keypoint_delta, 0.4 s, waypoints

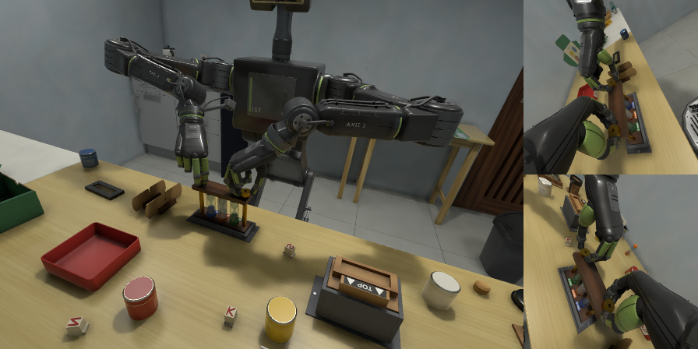R -139 334 582, -1 100 1, 23 1 -97, 18, tips 16 30 124, 24 62 126, 6 63 126, -10 41 57, -21 40 52. L -16 332 529, 0 100 1, 100 0 -6, 19, tips 15 -31 124, 23 -64 125, 7 -64 124, -10 -42 57, -22 -42 51. Base. Camera 466, 3 48 88, 100 -7 0

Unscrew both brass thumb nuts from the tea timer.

R499500499492501479508500522t500514495i498492498m499492496r499502499l500501499 L500502500481500516518501488t501488497i499505499m500504498r500500500l500500500 B500500500
